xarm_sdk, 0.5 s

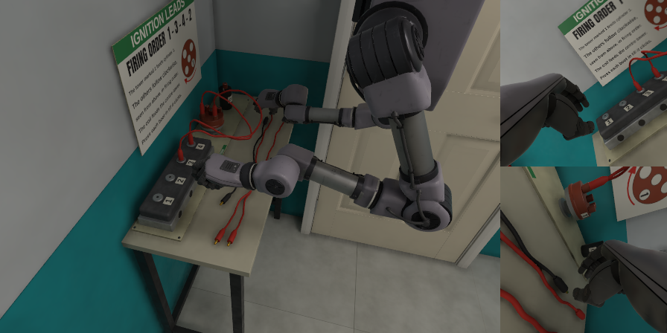R 425 -310 862, 19 -55 -81, 98 12 15, 29, tips 15 25 124, 22 68 125, 5 68 125, -11 40 66, -27 38 60. L 380 270 1016, 58 0 -82, -82 0 -58, 28, tips 15 -25 124, 22 -68 125, 5 -68 125, -11 -40 66, -27 -38 59. Base. Camera 43 815 1647, 27 -68 -68, -93 -38 1
right.set_servo_cartesian([425.2, -309.7, 862.0, 169.2, 34.4, 90.6])
right.set_gripper_position(252)
right.move_thumb(14.8, 24.8, 124.2)
right.move_index(22.4, 68.4, 125.4)
right.move_middle(5.0, 68.2, 124.9)
right.move_ring(-11.3, 40.1, 65.5)
right.move_little(-27.1, 37.7, 59.6)
left.set_servo_cartesian([380.3, 270.2, 1015.6, -144.8, 0.2, -90.2])
left.set_gripper_position(250)
left.move_thumb(15.0, -25.2, 124.4)
left.move_index(22.4, -68.3, 125.3)
left.move_middle(5.0, -68.4, 125.4)
left.move_ring(-11.3, -39.9, 65.9)
left.move_little(-27.1, -37.8, 59.3)
base.move(0.0, 0.0, 0.0)

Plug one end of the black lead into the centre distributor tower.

right.set_servo_cartesian([425.2, -309.1, 842.2, 169.2, 34.3, 90.6])
right.set_gripper_position(255)
right.move_thumb(14.8, 25.5, 124.2)
right.move_index(22.8, 69.0, 125.4)
right.move_ring(-11.5, 40.4, 65.0)
right.move_little(-27.3, 37.7, 58.8)
left.set_servo_cartesian([380.3, 270.5, 1015.7, -144.8, 0.2, -90.2])
left.set_gripper_position(252)
left.move_thumb(15.1, -25.1, 124.4)
left.move_index(22.2, -68.2, 125.3)
left.move_middle(5.0, -67.8, 125.4)
left.move_ring(-11.4, -39.9, 66.0)
base.move(-0.1, 0.3, 0.0)
